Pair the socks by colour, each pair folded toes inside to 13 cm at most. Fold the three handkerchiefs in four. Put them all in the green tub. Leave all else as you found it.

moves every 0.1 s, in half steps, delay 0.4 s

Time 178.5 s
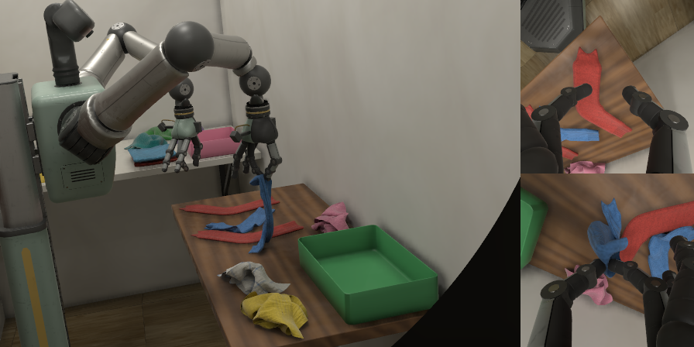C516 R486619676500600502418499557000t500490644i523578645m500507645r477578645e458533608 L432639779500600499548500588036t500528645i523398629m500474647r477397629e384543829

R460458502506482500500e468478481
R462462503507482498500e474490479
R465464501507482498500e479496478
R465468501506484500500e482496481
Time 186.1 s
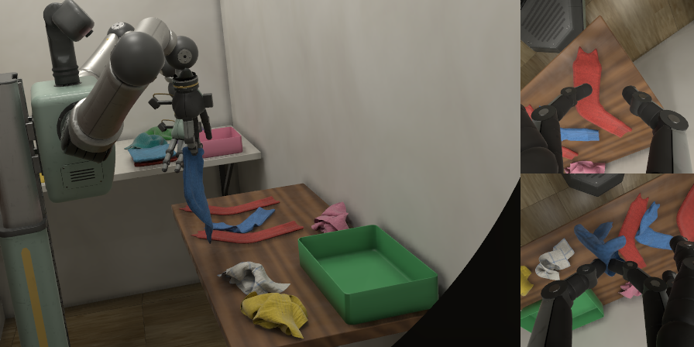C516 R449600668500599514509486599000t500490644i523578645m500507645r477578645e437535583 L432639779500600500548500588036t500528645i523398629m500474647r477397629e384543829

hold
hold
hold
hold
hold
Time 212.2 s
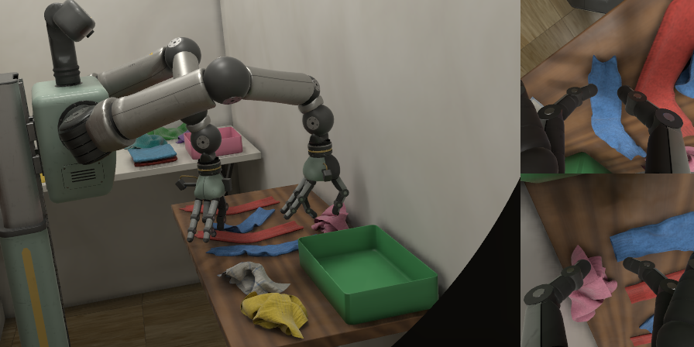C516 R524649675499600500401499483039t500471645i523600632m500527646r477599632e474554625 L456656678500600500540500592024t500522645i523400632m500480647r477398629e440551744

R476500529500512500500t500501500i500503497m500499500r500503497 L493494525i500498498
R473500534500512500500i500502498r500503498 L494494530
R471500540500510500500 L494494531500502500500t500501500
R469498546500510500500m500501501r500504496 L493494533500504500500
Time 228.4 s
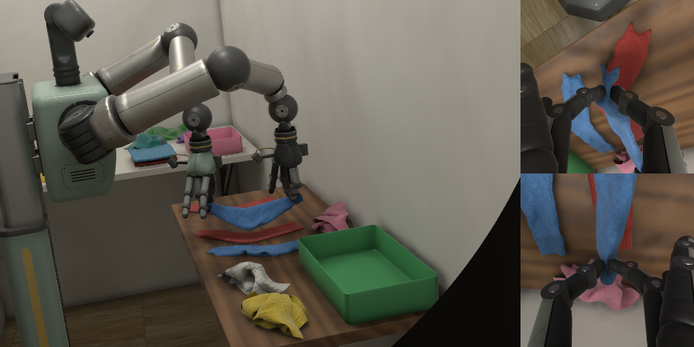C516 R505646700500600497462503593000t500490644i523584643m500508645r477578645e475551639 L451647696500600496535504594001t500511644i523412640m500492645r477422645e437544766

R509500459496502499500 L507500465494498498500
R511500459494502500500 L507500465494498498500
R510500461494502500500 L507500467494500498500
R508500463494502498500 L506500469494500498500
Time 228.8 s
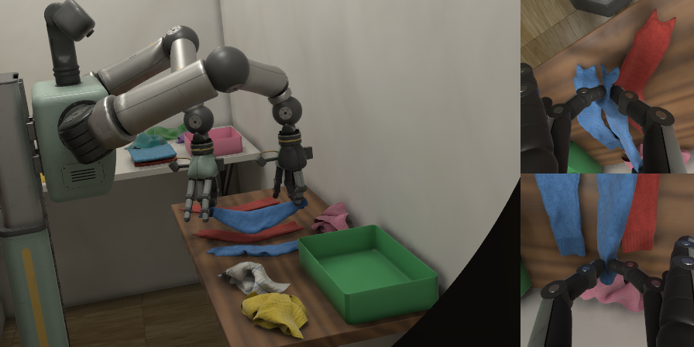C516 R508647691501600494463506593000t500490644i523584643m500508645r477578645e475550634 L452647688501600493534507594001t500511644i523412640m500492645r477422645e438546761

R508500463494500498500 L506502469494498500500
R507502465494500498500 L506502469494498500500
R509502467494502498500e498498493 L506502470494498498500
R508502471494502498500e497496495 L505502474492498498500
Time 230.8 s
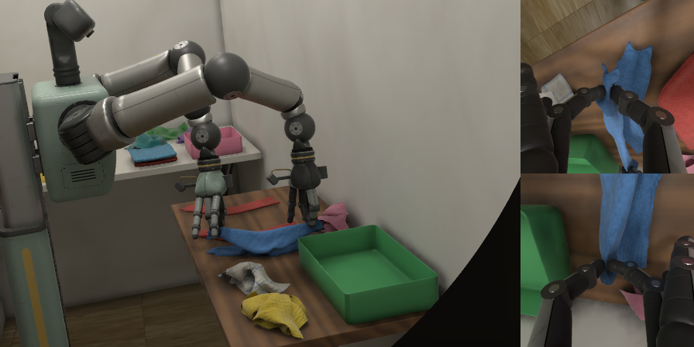C516 R514654669502598481468518593000t500490644i523584643m500507645r477578645e475553628 L457655669503598478529520594001t500511644i523412640m500492645r477422645e442556753

R498510508506500500500 L497512505506498500500
R497510505506500500500 L496512507506498500500
R496510507506502502500 L497510510508498500500
R496510509506502502500 L497510510508498502500
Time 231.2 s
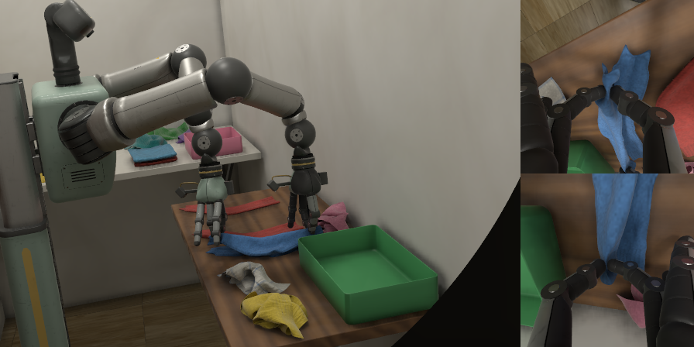C516 R514658670502599484469516594000t500490644i523584643m500507645r477578645e475556627 L458659670502598481527518595001t500511644i523412640m500492645r477422645e442558751

R497508510 L496508509506498502500
R497508510504500499500 L495508511506500502500
R497508512506500500500 L495508511506500500500
R496506509 L496506509506498500500
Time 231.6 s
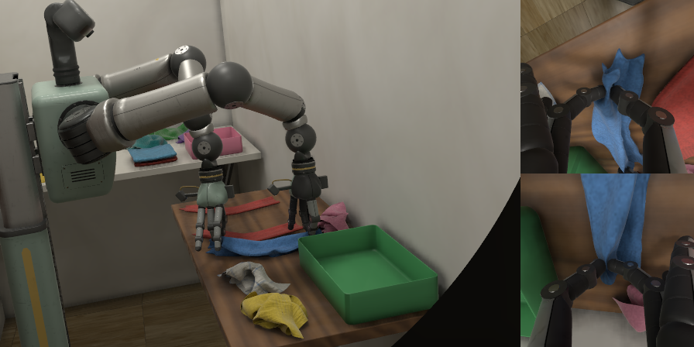C516 R514661672501599489470511595000t500490644i523584643m500507645r477578645e476558625 L458662671502599486525513596001t500511644i523412640m500492645r477422645e442559748

R496506509504500501500 L496506509
R496504509504500501500 L497506510504500501500
R498504508 L497506512504500501500
R498502508502502499500 L496504509504498501500
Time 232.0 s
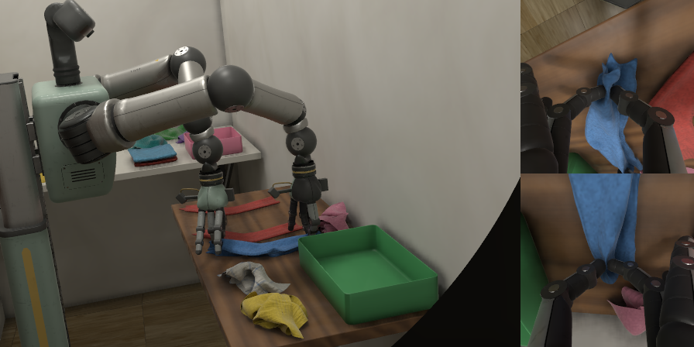C516 R514663674501600492470508595000t500490644i523584643m500507645r477578645e476560625 L457663673501600491525509597001t500511644i523412640m500492645r477422645e442559746

R496502507504502499500e501500504 L496502507504498501500
R497500505502500501500
hold
hold
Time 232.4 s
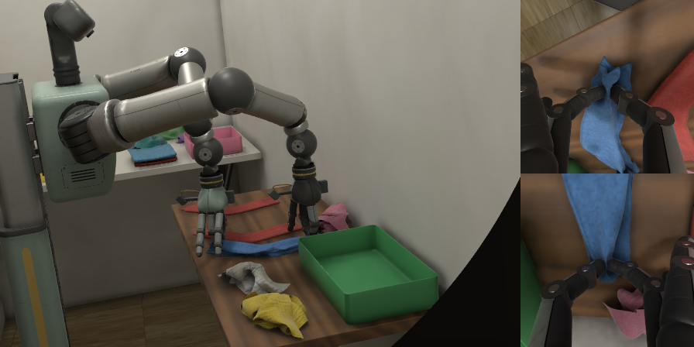C516 R514664675501600494470506595000t500490644i523584643m500507645r477578645e476561625 L457665676501600494524506597001t500511644i523412640m500492645r477422645e442560745

hold
hold
hold
R498500501502500501500 L493500502502500501500
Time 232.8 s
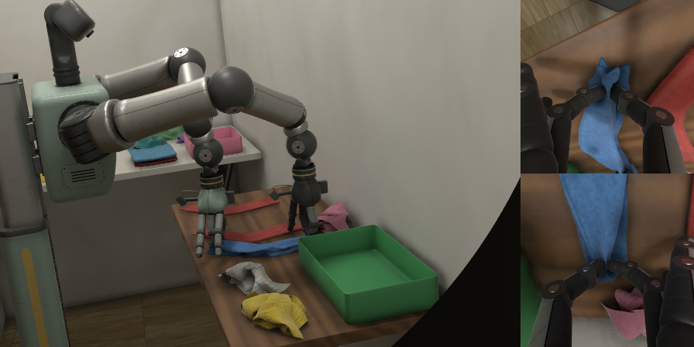C516 R514665676500600495470505595000t500490644i523584643m500507645r477578645e476560625 L457665676500600495524505597001t500511644i523412640m500492645r477422645e442560745

R498500501504500499500 L491502502504500499500
R498500501506500500500 L491502502506500500500
R498498501506500502500 L491502502506500502500r500499500
R498500501504500501500t500505498i500508495m500493497r500507497 L494500500504500501500t500495498i500496497m500507497r500493497
Rt500499500i500514490m500501500r500514492 Lt500501500i500492494m500500499r500484491
R497498503502500501500t500493501i500512491m500508502r500520487 Lt500506501i500487489m500492501r500483490
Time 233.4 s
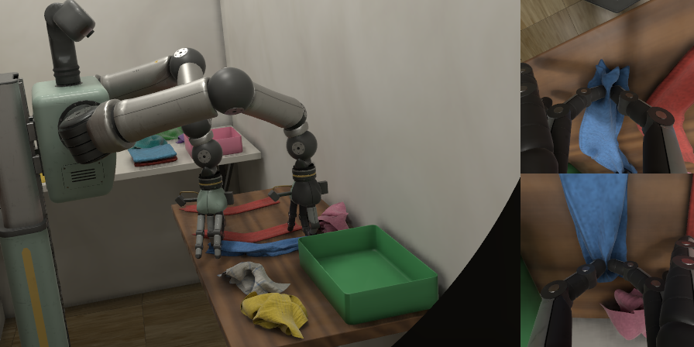C516 R514665676500600498470502595000t500490644i523584643m500507645r477578645e476561623 L456666676500600497524502597001t500511644i523412640m500492645r477422645e442560743

Rt500492501i500513490m500509502r500516489 Lt500507501i500487490m500491502r500485490
Ri500510491 Lt500506501r500489491
Rr500506496 Li500494495m500497501
Rt500499500i500504496m500501500r500504497 Lt500501500i500496496
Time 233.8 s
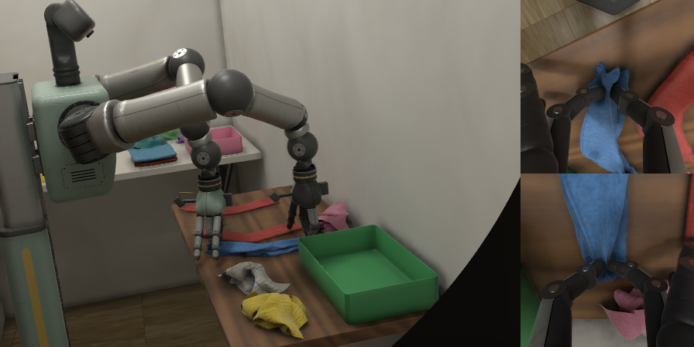C516 R514665677499600500470500595007t500487644i523594637m500511646r477593636e476561622 L455666676500600499524501597008t500514644i523405636m500488645r477406636e442560741

Rt500498500i500502498m500502500 Lt500502500m500499500r500497498
Rt500497500m500503500 Lt500503500m500497500
Ri500502498m500502500 Li500496497r500496497
Lr500498498
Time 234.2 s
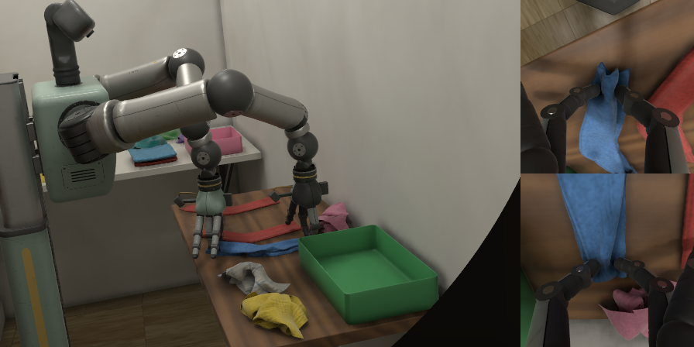C516 R514665676499600500470500595017t500482645i523598633m500516647r477602630e476561622 L455666676500600499524501597016t500518645i523399631m500484647r477401632e442560741

Ri500502498m500501500 Li500497497
R498496499t500497500i500503497m500503500 L498498501t500503500i500499499m500497500r500499499
hold
R498496501 Lr500497497
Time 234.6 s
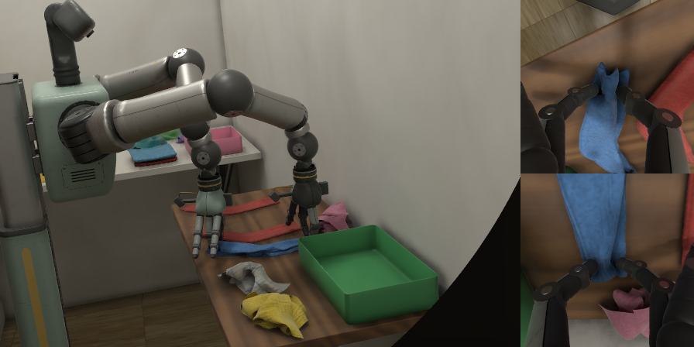C516 R514665676499600500470500595021t500479645i523596635m500519647r477602629e476561622 L455666676500600499524501597022t500521645i523397629m500481647r477399630e442560741

Ri500505496 L498496501
Rt500497500m500503500 Lt500503500m500497500
R498496501t500499500i500505496m500502500 L498496501t500501500m500499500
Rt500496500i500504496m500504500 L498496501t500504500m500496500
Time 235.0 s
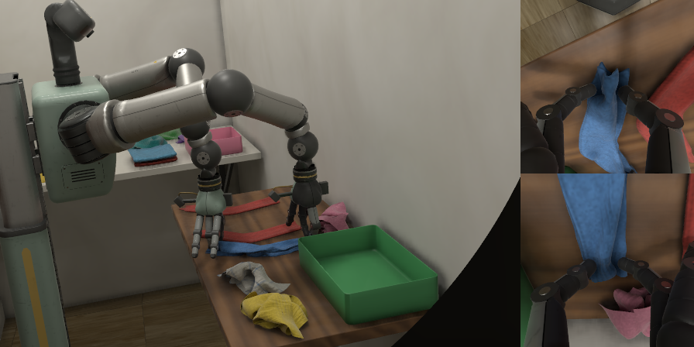C516 R514665676499600500470500595027t500477645i523595636m500521647r477602629e476561622 L455666676500600499524501597027t500523645i523397629m500478647r477399631e442560741

R498494501t500499500i500504497m500501500 L498496501t500501500m500499500
R498492499t500496500m500504500 L498494501t500504500m500496500
R498490499t500499500m500501500 L498492501t500501500m500499500
R496486501t500496500m500504500 L497486503t500504500m500496500
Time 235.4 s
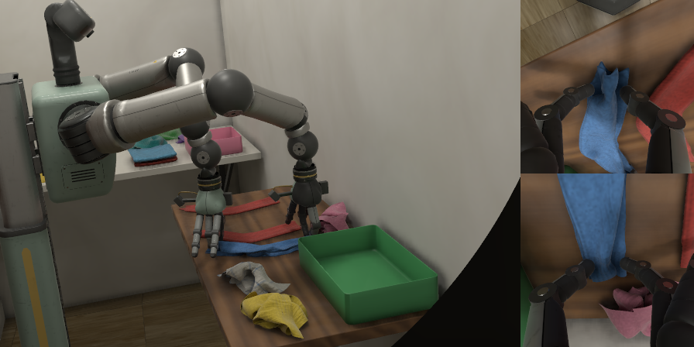C516 R514665676499600500470500595031t500475645i523600632m500524647r477602629e476561622 L455665676500600499524501597031t500525645i523397629m500476647r477400631e442559742

R496480501t500499500m500501500 L497480505t500501500m500499500
R496474501t500496500m500503500 L498474508502500501500t500504500m500497500
R496470501t500499500m500501500 L497472510t500501500m500499500
R496466501t500497500m500502500 L496468509t500503500m500498500e494476509
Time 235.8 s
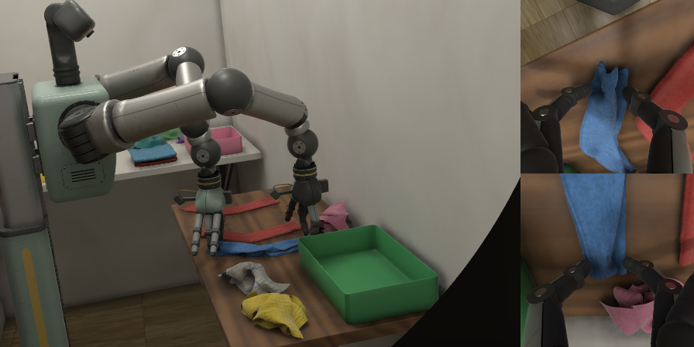C516 R514663676499600500470500595036t500472645i523602629m500526647r477602629e475560621 L455664676500600499524501597036t500528645i523397629m500474647r477400631e441558742

R496466501 L496468509
R496478501 L497478505
R498490501 L497492503
hold
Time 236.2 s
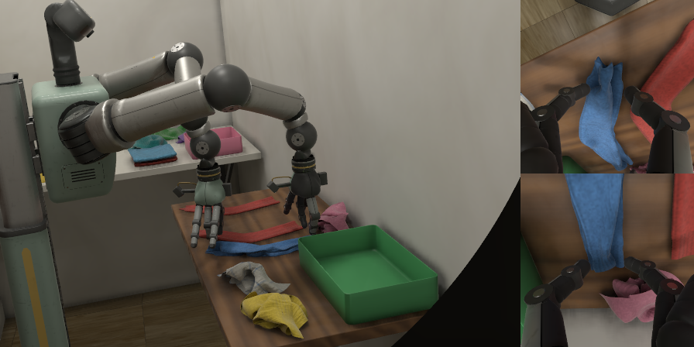C516 R514657676499600500470500595041t500470645i523603629m500529647r477602629e474557620 L455658678500600500524500597041t500530645i523397629m500471647r477400631e440554744

hold
hold
hold
hold
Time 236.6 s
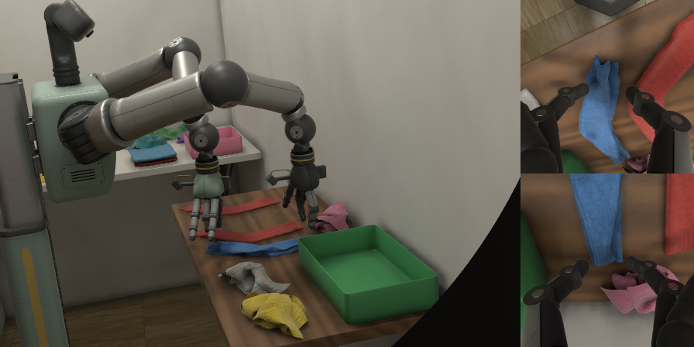C516 R513654676499600500470500595043t500468645i523603629m500529647r477602629e474556620 L455655679500600500524500597043t500531645i523397629m500471647r477400631e440552745

R497498503
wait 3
R496496501 L493496513
R496494501501502498500 L490492524500502500500
R496492501501504498500 L490490530
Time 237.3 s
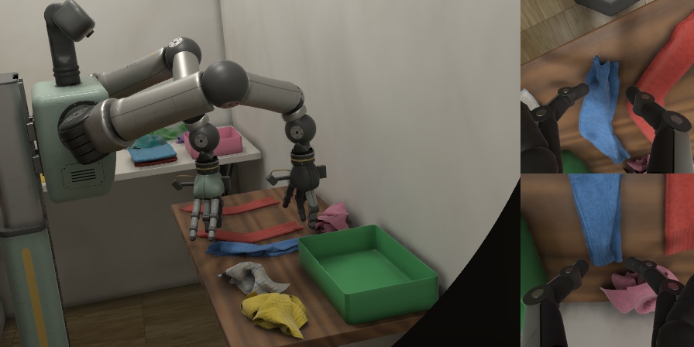C516 R513654677499600500470500595043t500468645i523603629m500529647r477602629e474556620 L455656679500600500524500597043t500532645i523397629m500471647r477400631e440552745

R496492501500504500500 L489490534500502500500
R496492501500504500500 L488490538500504500500
R494492500500504500500 L487488540t500499500
R492492500500504500500 L486488544501504498500
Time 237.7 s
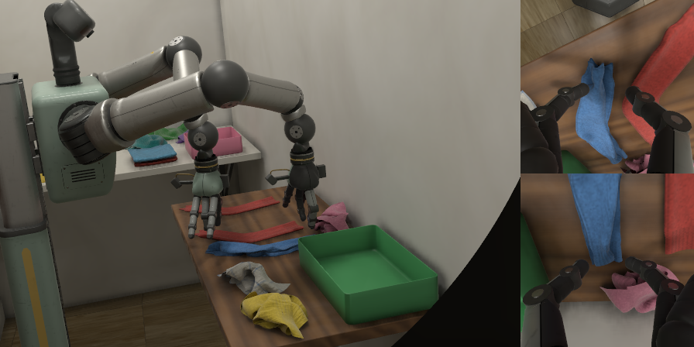C516 R513654677500600500472500596043t500468645i523603629m500529647r477602629e474556619 L454654682500600500524500597043t500532645i523397629m500470647r477400631e440551749

R490492499500504500500 L484488545m500501500
R488492499500506500500 L484488547500504500500e490484545
R488492497500506500500 L483488549
R486494498500506500500 L484488554500504500500
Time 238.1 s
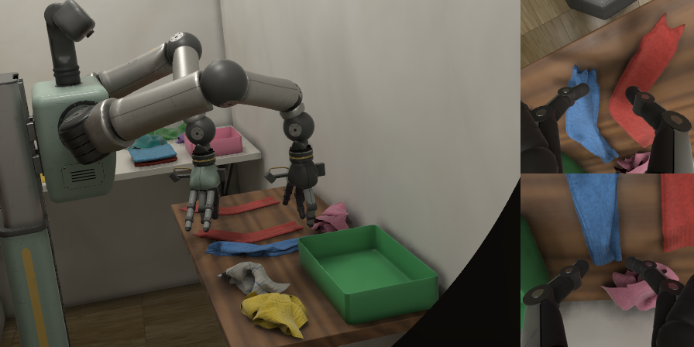C516 R512652676500600500474499597043t500468645i523603629m500529647r477602629e473555619 L452652691500600500527500596043t500531645i523397629m500470647r477400631e439549757

R484494498500506500500 L484488554500506500500t500499500
R484494498498506499500 L482490555
R482494497498506499500 L481490557500504500500m500501500
R480496499500508500500 L481490559500506500500
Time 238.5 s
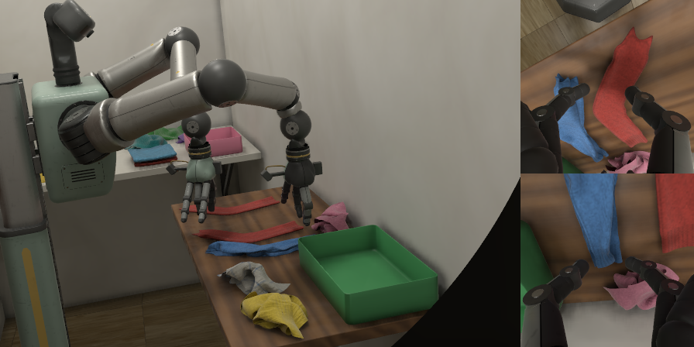C516 R510651676500600501479499598043t500468645i523603629m500529647r477602629e473555617 L449650702500600500530500596042t500531645i523397629m500471647r477400631e437546768

R478498498500508500500t500501500 L482490560500506500500t500499500e476488552
R471498499501510498500 L482492560502504501500e474488551
R463500499501512498500m500499500 L481494559502504501500t500499500m500501500e474492553
R455500499501512498500 L481496559500506500500e471496555
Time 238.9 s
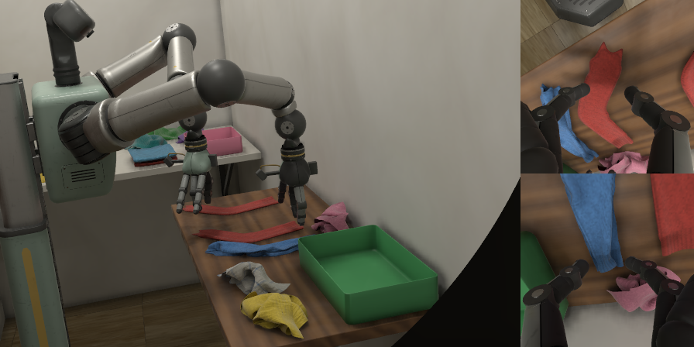C516 R507651675500600500484500599043t500468645i523603629m500529647r477602629e472555615 L445648714500600499533501594041t500530645i523397629m500472647r477400631e433544780

R448500501501512498500 L482496560500506500500r500498498
R442502501501512498500t500501500e494498490 L480498563500504500500t500499500m500501500r500497497
R438504500498512499500t500502500m500499500 L479500565500504500500t500498500m500502500r500498498
R434502501498514499500 L478502569500506500500t500496499i500502502m500506498r500498498
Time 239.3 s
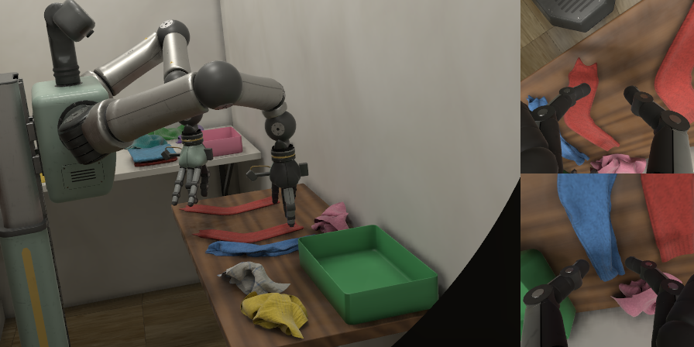C516 R500651675501600500492500600042t500469645i523603629m500529647r477602629e471555611 L442647726500600500537500593039t500529645i523397629m500473647r477400631e427542792

R431502503501514498500m500498500 L478502571t500498500i500501500m500502500
R432506501501512498500 L479504571502504501500r500496496
R432506501501512498500 L479504571502504501500t500499500i500499499r500497497e449506553
R435506502500512500500t500501500 L479504567500504500500r500496496e446506550
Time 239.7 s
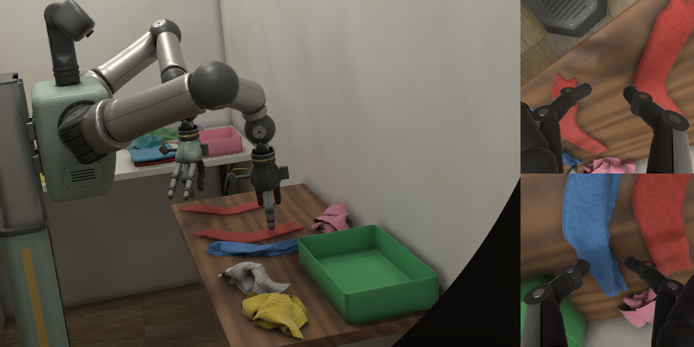C516 R487652675503600500501500600040t500470645i523603629m500528647r477602629e469555608 L438647740500600499541501591035t500528645i523397629m500475647r477400632e419543805

R439506503500512500500t500502500m500499500 L480504563500504500500m500501500r500497497
R444506502501512498500e502494515 L483504556502506501500t500499500r500496496
R450506501499512498500m500499500e506494518 L486502546t500498500r500496497
R458508503501512498500e508500519 L489502534502504501500m500501500r500498498
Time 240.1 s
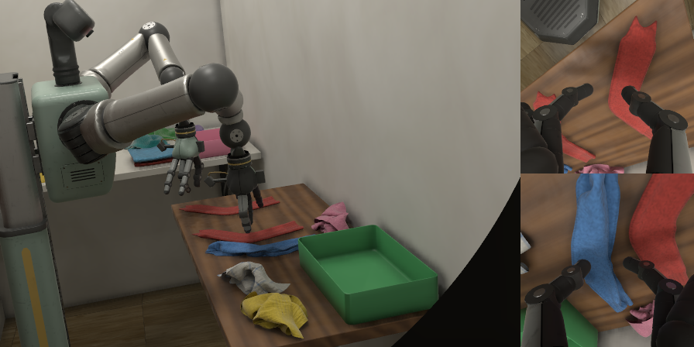C516 R473653675505600500511500599038t500471645i523603629m500527647r477602629e469555607 L434648755500600499543501590033t500527645i523397628m500475647r477401632e407545817

R462508503500510500500t500501500m500498500 L492502523500504500500t500499500r500496497
R471508501500510500500m500499500 L495500511r500498498
R479508503501508498500 L497500505500502500500
R485510502501506498500
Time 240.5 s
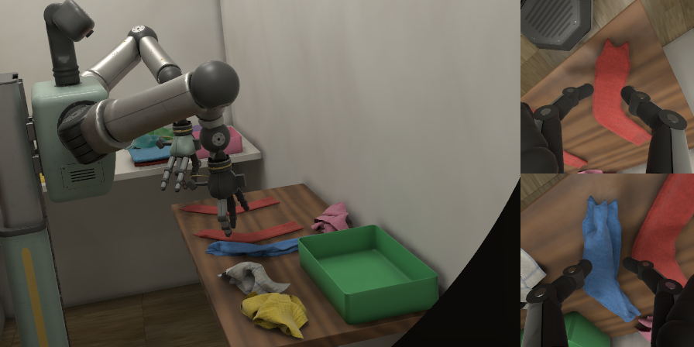C516 R462655676506600499520500598036t500473645i523603629m500526647r477602629e470555611 L431649766500600500547500588031t500525645i523397629m500476647r477399631e399547825

R487512501t500501500 Lr500498498
R487514501500504500500 L499498498r500497497
R489516501
R492516500501502498500
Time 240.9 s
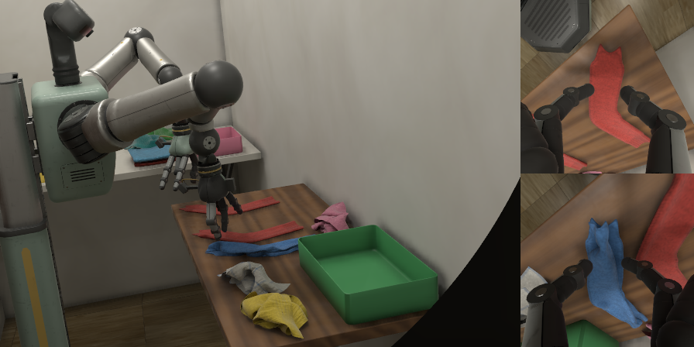C516 R458657676507600499526499597034t500473645i523603629m500525647r477602629e472555614 L430649768500600499548501588030t500525645i523397629m500477647r477400631e397548826

R492516500499504498500m500499500
R494516500
R496516501
R496514499501502498500
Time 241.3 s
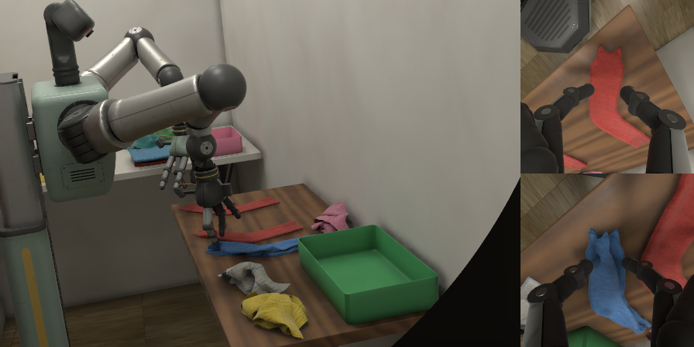C516 R456661677508600499528499596033t500474645i523603629m500525647r477602629e473558616 L430649767500600499548501588030t500525645i523397629m500477647r477400631e397548826

R496510499
R498504499
hold
hold
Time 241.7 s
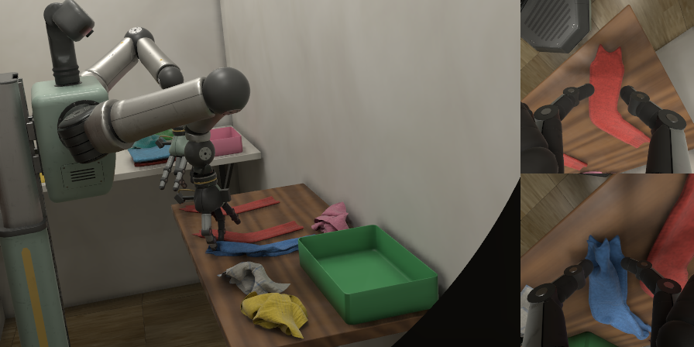C516 R455664677508600498530499595032t500474645i523603629m500524647r477602629e475560619 L430649767500600499548501588030t500525645i523397629m500477647r477400631e397548826

hold
hold
hold
R501500498 L501498498
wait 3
R499500498m500499500
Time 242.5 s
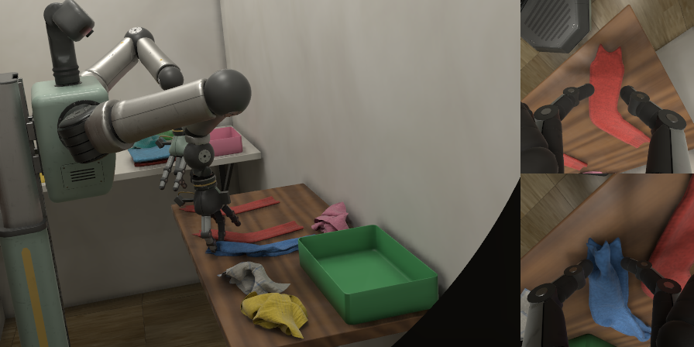C516 R455665677509600498530499595032t500474645i523603629m500524647r477602629e475561619 L431649767500600499548501588030t500525645i523397629m500477647r477400631e397548826

R499502496t500502500m500498500
R499504496t500503499i500499501m500496499r500499500
R499504496t500506498i500495504m500491497r500496503
R499504496t500501500i500500499m500499500r500501499
Rt500502500i500501500m500497500r500501500
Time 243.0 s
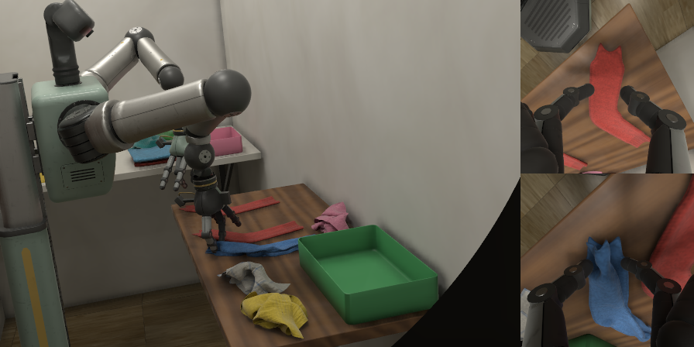C516 R455665677509600498530499595032t500474645i523603629m500524647r477602629e475561619 L431649767500600499548501588030t500525645i523397629m500477647r477400631e397548826

R499502498t500499501i500503498m500504501r500502498
Rm500503501
hold
R498498499
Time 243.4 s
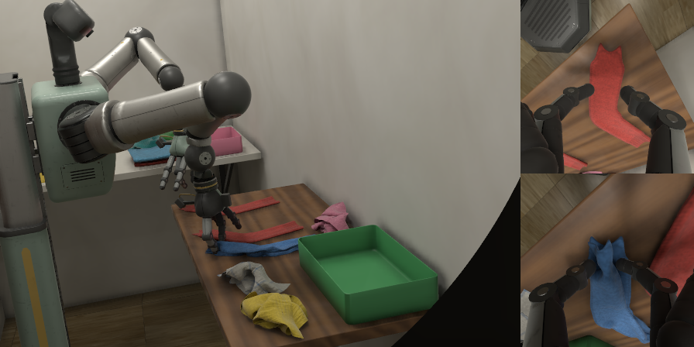C516 R455666676509600498530499595024t500477644i523600631m500519646r477601630e475562618 L431649767500600499548501588030t500525645i523397629m500477647r477400631e397548826

hold
hold
hold
hold
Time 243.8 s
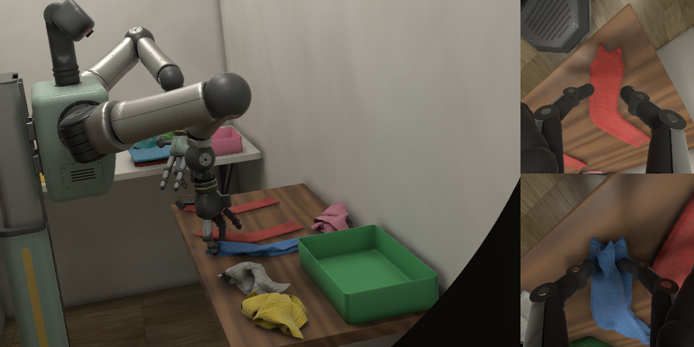C516 R455666676509600498530499595027t500477645i523603629m500521647r477602629e475562618 L431649767500600499548501588030t500525645i523397629m500477647r477400631e397548826

R498502499
hold
R498502499
R498502499
hold
R499502498
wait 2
R498504499m500501500
Rm500499500
R499502498t500504499i500499501m500494499r500500501
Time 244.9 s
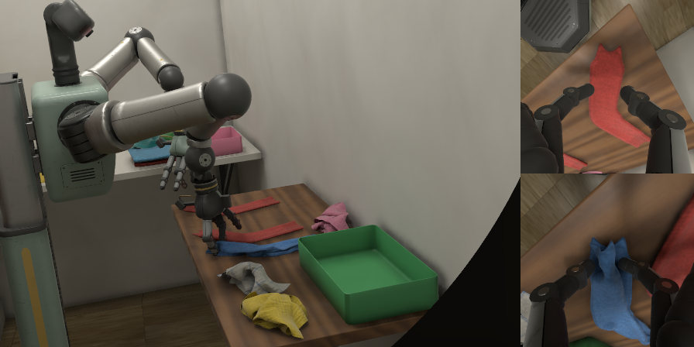C516 R455667676509600498530499595027t500477645i523603629m500521646r477602629e475563618 L431649767500600499548501588030t500525645i523397629m500477647r477400631e397548826

Rt500507498i500496503m500490497r500498502
Rt500509497i500493506m500488496r500494505
Rt500508498i500494505m500490497r500494505
R498500499t500506499i500494505r500494505
R498500499i500494505m500496499r500494505
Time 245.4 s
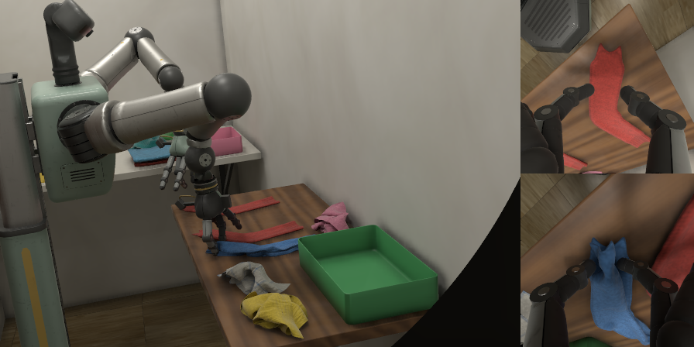C516 R455667676509600498530499595019t500479644i523601631m500516645r477602629e475563618 L431649767500600499548501588030t500525645i523397629m500477647r477400631e397548826

R498502499i500494504m500499501r500493505
Rt500500501m500501502r500493504
R498502499t500499501i500499501m500503502r500494504
Rt500499502r500496502
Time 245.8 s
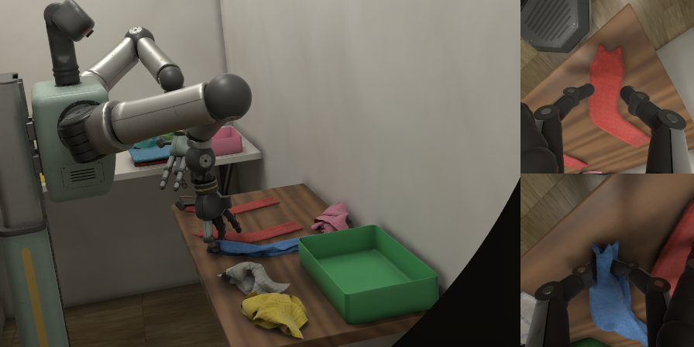C516 R455667676509600498530499595003t500486642i523594637m500507643r477595635e475563618 L431649767500600499548501588030t500525645i523397629m500477647r477400631e397548826

Ri500502498m500503502r500501500
Rt500498501i500503498r500503498
Rt500497501i500506496m500504501r500508495
Rt500498502i500509493m500505502r500512491
Rt500497502i500505496m500506502r500511491
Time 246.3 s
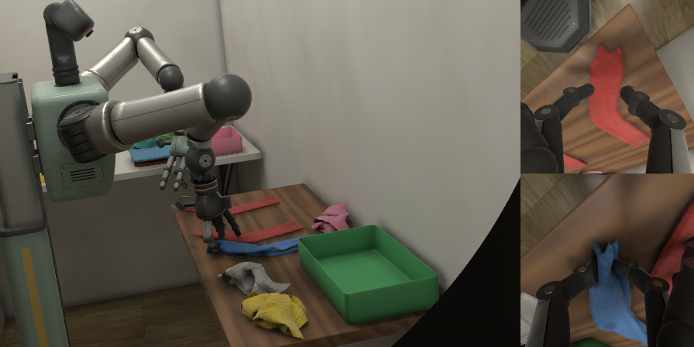C516 R455667676509600498530499595004t500487643i523591639m500509644r477587640e475563618 L431649767500600499548501588030t500525645i523397629m500477647r477400631e397548826

R498502499t500500502i500507494m500502502
Rt500499500i500505496m500499500
Rt500503499i500501499m500494498r500498502
Rt500506498i500495504m500489496r500494505
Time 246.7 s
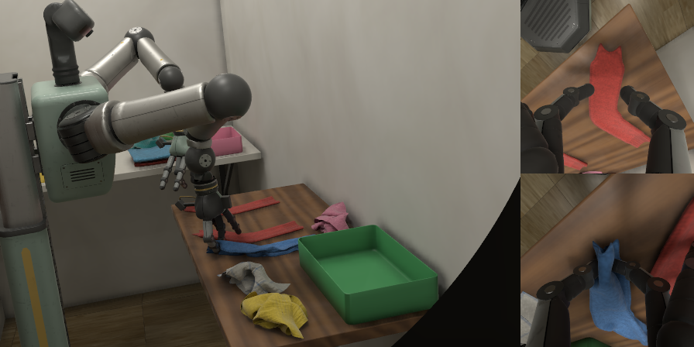C516 R455667676509600498530499595006t500486643i523597634m500511645r477597634e475563618 L431649767500600499548501588030t500525645i523397629m500477647r477400631e397548826

R498502499t500506498i500494505
Ri500494505r500494505
Ri500494505m500492497r500493505
Ri500493505r500493505
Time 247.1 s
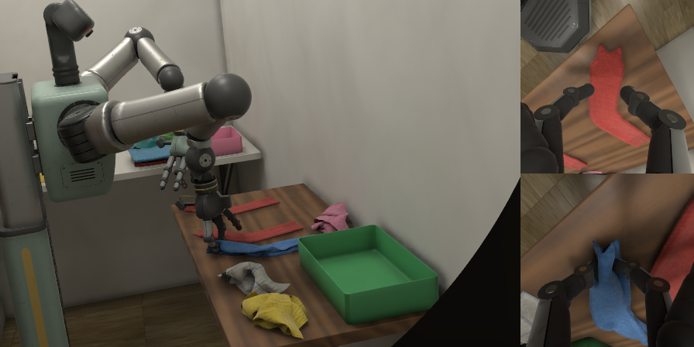C516 R455667676509600498530499595003t500487643i523601631m500508644r477601631e475563618 L431649767500600499548501588030t500525645i523397629m500477647r477400631e397548826

Rr500493504
R498502499r500493504
Ri500497502r500493504
Ri500497502r500493504
